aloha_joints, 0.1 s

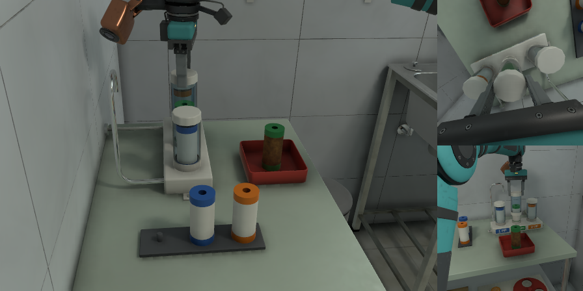R joints -23 22 71 0 87 -20, 816 313 206, 0 0 -100, -68 74 0, 58. Camera 157 878 536, 60 -62 -50, -71 -71 3
[-0.393, 0.382, 1.234, -0.001, 1.523, -0.349, 0.53]

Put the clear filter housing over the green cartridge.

[-0.394, 0.381, 1.302, 0.000, 1.454, -0.349, 0.44]
